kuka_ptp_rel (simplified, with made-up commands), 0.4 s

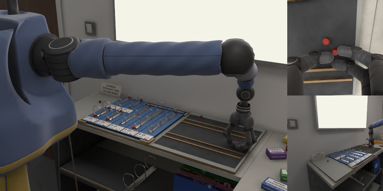R joints 107 72 -129 92 -71 6 -153, 638 -693 800, -7 1 -100, -14 -99 0, 1, tips 0 -15 158, 15 13 161, -15 4 157. Torso joints 681. Base. Camera -735 -1113 1599, 77 52 -36, 56 -83 -1

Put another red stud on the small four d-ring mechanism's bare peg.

PTP_REL {A1 1.06, A2 0.55, A3 0.85, A4 2.41, A5 -1.68, A6 -0.56, A7 1.71}
GRIP(0.0)
SET_index({index_x 0.0, index_y -1.2, index_z -0.2})
